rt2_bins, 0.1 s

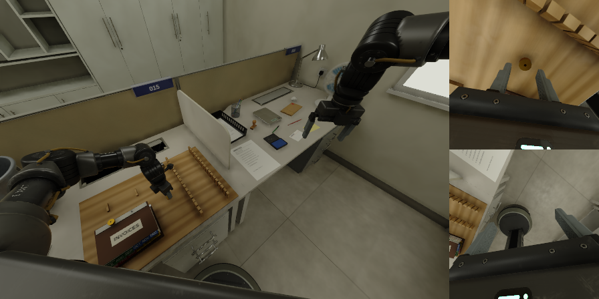R 568 -285 428, 0 0 -100, 0 -100 0, 110. L 461 354 57, 0 0 -100, -51 -86 0, 47. Base. Camera 130 10 776, 69 8 -72, 12 -99 0

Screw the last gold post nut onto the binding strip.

0 128 128 128 128 128 128 0 128 127 121 128 128 128 146 128 128 128
